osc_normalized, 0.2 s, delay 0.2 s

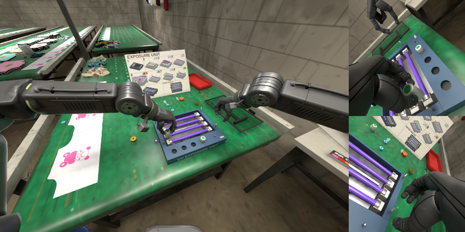R 504 -200 141, 0 0 -100, 97 26 0, 34, tips 13 16 104, 20 62 105, 6 62 105, -9 34 55, -18 33 50. L 436 28 121, 1 1 -100, -45 89 0, 14, tips 13 -27 104, 21 -53 105, 5 -52 105, -9 -35 47, -18 -35 43. Base. Head 0 42. Camera 137 0 472, 74 0 -67, 0 -100 0

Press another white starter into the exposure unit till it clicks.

[0.000, -0.002, -0.001, 0.000, 0.000, 0.000, 0.16, 0.000, 0.000, 0.000, 0.000, 0.000, 0.000, 0.000, 0.000, 0.000, 0.000, 0.000, 0.000, 0.000, 0.000, 0.000, -0.010, -0.011, -0.083, 0.000, 0.000, 0.000, 1.00, 0.000, 0.000, 0.000, 0.000, 0.000, 0.000, 0.000, 0.000, 0.000, 0.000, 0.000, 0.000, 0.000, 0.000, 0.000, 0.000, 0.000, 0.000, 0.000, 0.000]
